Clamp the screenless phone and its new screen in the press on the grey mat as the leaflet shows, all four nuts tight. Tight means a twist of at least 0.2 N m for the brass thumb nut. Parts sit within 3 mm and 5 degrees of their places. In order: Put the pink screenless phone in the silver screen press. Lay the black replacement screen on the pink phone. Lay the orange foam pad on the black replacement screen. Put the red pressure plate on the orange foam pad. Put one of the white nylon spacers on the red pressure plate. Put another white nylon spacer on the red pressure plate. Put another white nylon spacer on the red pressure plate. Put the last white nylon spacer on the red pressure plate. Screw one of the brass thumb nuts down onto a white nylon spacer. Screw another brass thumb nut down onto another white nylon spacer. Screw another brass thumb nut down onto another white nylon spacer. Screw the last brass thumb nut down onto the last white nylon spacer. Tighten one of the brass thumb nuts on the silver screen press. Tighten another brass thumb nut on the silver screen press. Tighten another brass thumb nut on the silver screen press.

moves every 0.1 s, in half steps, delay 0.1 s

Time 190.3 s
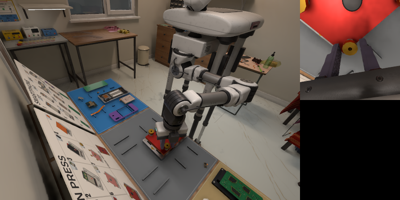C538 R526632338500600501596500529033e606584378

R500500500500392500500
R500500500500392500500
R500500500500392500500
R500500500500392500500
R500498500500392500500
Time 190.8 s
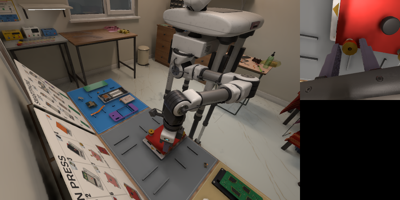C538 R526632338500600501529500596033e606579379

R500498500500390500500
R500500500500390500500
R500500500500392500500
R502500500498392498500
R500500500498392498500
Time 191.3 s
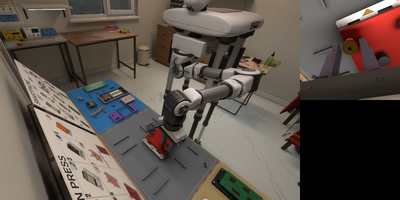C538 R526632338500600500429500570033e606571381

R500500500500392500500
R500500500500392502500
R502500500500392500500e497482506
R500500500500392500500e500504498
R500500498500392500500
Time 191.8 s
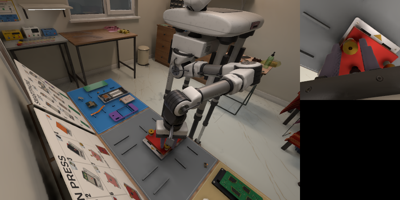C538 R526632338500600501400500490033e605566382

R500500500500392500500e498494502
R500498500498392498500e500506498
R500500500500392498500
R500500500500390500500
R500500500500398500500
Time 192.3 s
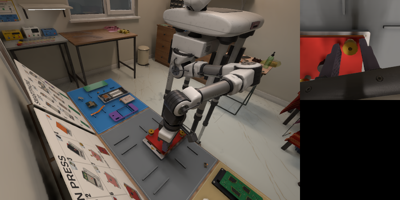C538 R526632338500600501462501408033e604565383

R500500500500436500500
R500500500500476500500e500496502
R500500500500496500500
R500500500500500500467
hold
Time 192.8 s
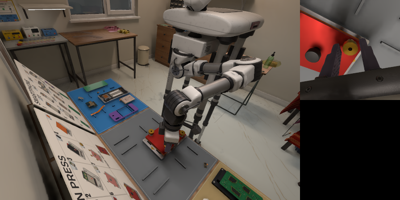C538 R526632338500600501490501401033e604562383

hold
hold
hold
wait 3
R500500500500542500500
R500500500500584500500
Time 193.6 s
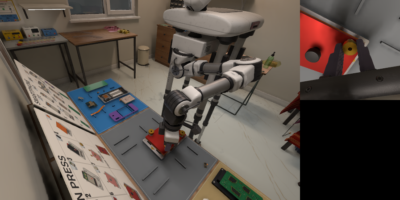C538 R526632338500600501490501401024e604562383

R500500500500604500500
R500500500500604500500e509532493
R500500502500604500500
R500500502500604500500
R500500502502604500500
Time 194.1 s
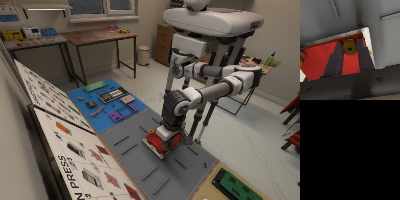C538 R526632337500600500418500442024e605569382

R500500502502604500500
R500500502502606500500
R500500502502606500500
R500500502502604500500
R502500502502604500500
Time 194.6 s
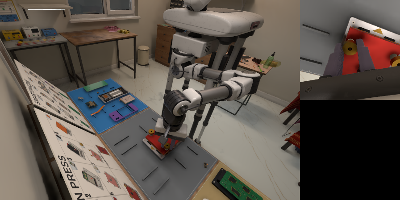C538 R526632337500600500409500542024e606576380

R502500502502604500500
R502500502502604500500e504528496
R502500502502606500500
R502500502502602500500
R502500502502580500500
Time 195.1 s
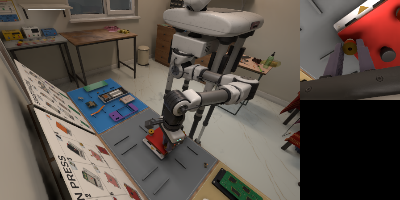C538 R526632337500600500481500598024e606582379

R502500500502556500500
R502500500502544500500
R502500500500542500500
R502500500500542498500
R502500500500542498500
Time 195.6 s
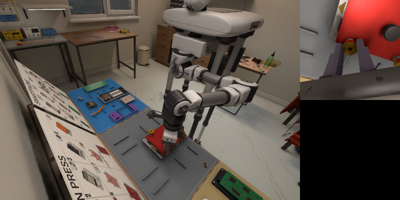C538 R526632338499600500526500597024e607584379

R502500500500542500500
R502500500500542500500
R502500500500542500500
R500500500500542500500
R500500500500542500500
